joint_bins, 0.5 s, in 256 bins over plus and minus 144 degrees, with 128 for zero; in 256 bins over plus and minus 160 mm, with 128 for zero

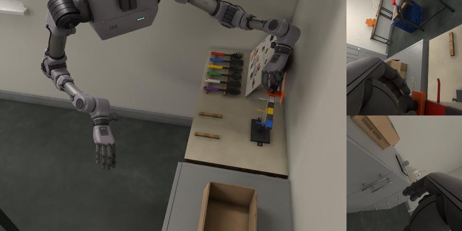R joints -30 15 125 155 42 -162, 368 -283 115, 34 -40 -85, 94 4 35, 96, tips 15 -12 123, 26 105 124, 5 106 125, -16 106 122, -40 102 103. L joints 16 54 96 89 -81 -89, 517 444 288, 45 1 -89, -3 100 0, 29, tips 16 -27 123, 23 -70 125, 5 -71 125, -12 -43 56, -28 -40 50. Torso joints 577. Base. Camera 1154 -419 1148, -60 35 -72, 51 86 -1

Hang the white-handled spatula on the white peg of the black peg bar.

128 128 128 128 128 128 255 128 128 128 128 128 128 128 128 128 128 128 128 128 128 128 127 131 130 131 130 130 114 127 134 129 128 125 128 128 126 128 128 131 136 128 130 134 128 128 128 128
